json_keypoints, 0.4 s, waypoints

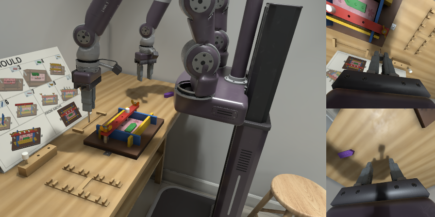R 361 -134 120, -1 0 -100, 51 86 -1, 47. L 374 308 144, 1 2 -100, -19 98 2, 14. Base. Camera -48 911 494, 25 -87 -43, -94 -32 9
{"right": {"points": [361.7, -134.2, 239.6, 343.6, -163.2, 119.8, 377.8, -105.7, 119.4]}, "left": {"points": [373.2, 305.6, 264.4, 371.3, 324.5, 144.7, 377.6, 290.9, 144.1]}, "base": [0.0, 0.0, 0.000]}

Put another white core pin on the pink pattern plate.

{"right": {"points": [361.2, -135.0, 239.7, 343.2, -163.8, 119.9, 377.3, -106.3, 119.5]}, "left": {"points": [317.8, 189.0, 265.7, 317.3, 199.1, 145.7, 321.0, 179.2, 145.7]}, "base": [0.1, -0.1, 0.000]}
